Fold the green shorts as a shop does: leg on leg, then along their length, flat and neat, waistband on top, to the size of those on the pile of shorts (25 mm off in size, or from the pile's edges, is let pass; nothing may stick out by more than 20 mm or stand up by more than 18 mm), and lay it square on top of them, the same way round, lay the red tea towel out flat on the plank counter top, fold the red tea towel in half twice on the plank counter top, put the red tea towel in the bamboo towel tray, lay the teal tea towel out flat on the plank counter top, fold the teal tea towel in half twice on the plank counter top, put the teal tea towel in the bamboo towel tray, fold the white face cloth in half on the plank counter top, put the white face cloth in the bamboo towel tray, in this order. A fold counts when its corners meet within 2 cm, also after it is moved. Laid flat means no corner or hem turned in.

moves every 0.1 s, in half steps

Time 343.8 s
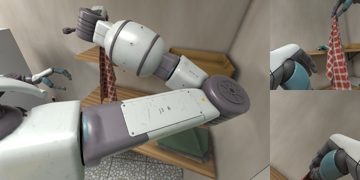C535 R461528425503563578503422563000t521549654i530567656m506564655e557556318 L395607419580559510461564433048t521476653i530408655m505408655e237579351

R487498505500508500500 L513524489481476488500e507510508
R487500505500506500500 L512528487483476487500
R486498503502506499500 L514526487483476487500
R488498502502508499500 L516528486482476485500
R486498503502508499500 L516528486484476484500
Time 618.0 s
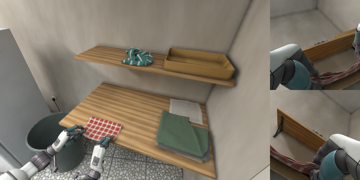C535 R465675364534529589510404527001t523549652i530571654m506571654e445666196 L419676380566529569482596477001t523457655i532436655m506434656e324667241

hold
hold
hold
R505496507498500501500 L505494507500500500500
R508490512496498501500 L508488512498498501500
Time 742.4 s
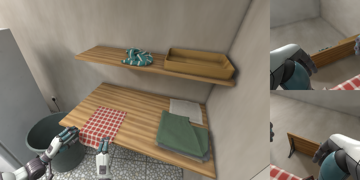C535 R462672356499521598500402521049t521523653i530593654m506593654e463663189 L414673371564520574487598485049t522477653i529408655m506407654e301661247

hold
hold
hold
hold
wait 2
R500504500503500501500t500499500i500501500m500501500 L500504500t499501500i500499500m501499500
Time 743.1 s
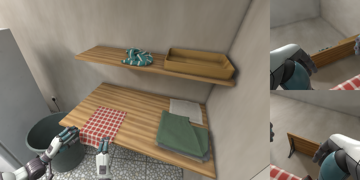C535 R462672356499521598500402521050t521523653i530593654m506593654e463663189 L414673371564520574487598485050t522477653i529407655m505407654e301661247

R499508498504500501500t500498500i500502500m500502500 L499510498503500497500i500498500
R499514498506500500500t500497500i500503500m500504500 L499516498506500494500t500504500i500496500m500496500
R499518496510500499500t500498500i500502500m500502500 L497520499508500493500t500501500i500499500m500499500
R501522496513500500500t500496500i500504500m500504500 L498524501508500493500t500504500i500497500m500496500
R501524496513500502500t500498500i500501500m500501500 L499526498508500493500t500501500i500499500m500499500
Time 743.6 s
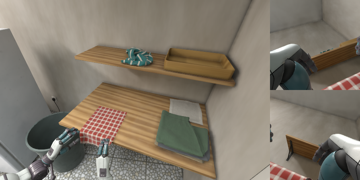C535 R462676356499514599500401514057t521520653i530597654m506597654e462664191 L413677371565513575491599490055t521480653i529404655m506404655e304662249

R499522498513500502500t500496500i500504500m500504500 L499526498510500492500t500504500i500496500m500496500
R499524498513500500500t500499500i500501500m500501500 L498526501510500492500t500501500i500499500m500499500
R499524498513500500500t500496500i500504500m500504500 L499526503509500490500t500504500i500496500m500497500
R502524499513500500500t500498500i500501500m500501500 L498528501509500490500t500501500i500499500m500499500
R502524499513500500500t500495500i500504500m500504500 L499526503510500492500t500504500i500496500m500496500
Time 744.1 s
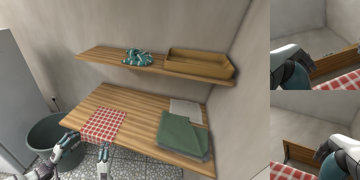C535 R462681355499503600500400503064t521516653i530600654m506601654e460665198 L413683371566502575499600498063t521483653i530400655m506400655e310664253

R501524497513500500500t500499500i500501500m500501500 L497526503510500492500t500501500i500499500m500499500
R501520497513500500500t501496500i500504500m500504500 L497524503510500492500t500504500i500496500m500496500
R502518499511500500500t501499500i500501500m500501500 L499520503508500493500t500502500i500499500m500499500
R501514504511500500500t500496500i500504500m500504500 L503516503508500493500t500505500i500496500m500496500
R500512506511500500500t500499500i500501500m500501500 L505514507508500493500t500502500i500499500m500499500
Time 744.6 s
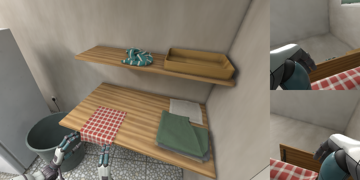C535 R463686355499490600500400490072t521512653i530604654m506605654e459666206 L412688371565490575507599508071t521488653i530397655m506396655e317666259

R500510513511500500500t500496500i500504500m500504500 L509512514508500493500t500504500i500496500m500496500
R502506523511500500500t500499500i500501500m500501500 L514508523506500494500t501501500i500498500m500498500
R504504528508500499500t500496500i500504500m500504500 L516504528504500494500t501504500i500495500m500495500
R509502531504500501500t500493500i500507500m500506500 L513502531503500497500t500507500i500493500m500493500
R511500530503500501500t500490500i500510500m500509500 L511502532504500499500t500510500i500491500m500491500
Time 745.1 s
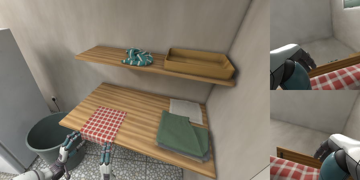C535 R464687360499482598500402482083t521506653i530610654m506610654e458667217 L415690377564482574512598513083t521493653i530390655m506390655e326666268

R509498531502500499500t500489500i500510500m500511500 L511500530502500499500t500511500i500490500m500490500
R507500525t500492500i500507500 L509500526t500508500i500492500m500492500
R507500519 L505500521
R505500509 L502500512500500500500t500502500
R501498504 L501498504
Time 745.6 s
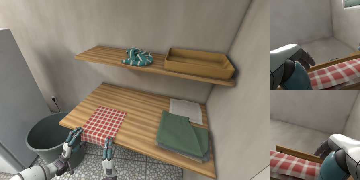C535 R465687365499481598500402481105t521495653i530621654m506621654e459667224 L417690383565481574513598515105t521505653i530379655m506379655e330666274

R500500500
hold
hold
hold
hold
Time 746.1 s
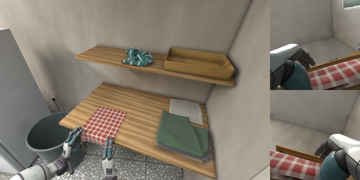C535 R466687366499481598500402481106t521495653i530621654m506621654e459667224 L417690383564481574513598515106t521505653i530379655m506379655e330666274

hold
hold
hold
hold
hold
R500498500t500501500i500499500m500499500 L500498500t500499500m500501500
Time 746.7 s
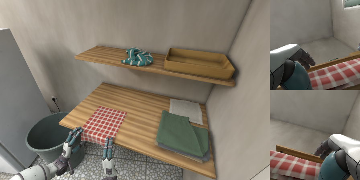C535 R466687366499481598500402481106t521495653i530621654m506621654e459667224 L417690383564481574513598515106t521505653i530379655m506379655e330666274

R501496502503500501500i500498500m500498500 L501496502t500497500i500503500m500503500
R501492502t500501500m500499500 L501494502501500497500
R501490502t500506501i500496501m500498500 L501492502t500496500m500503500
R500492500502500499500t500502500i500497500m500497500 L499492498502500499500i500503499m500503500
R498492494t500503500i500496500m500495500 L498492494504500499500t500496500m500504500
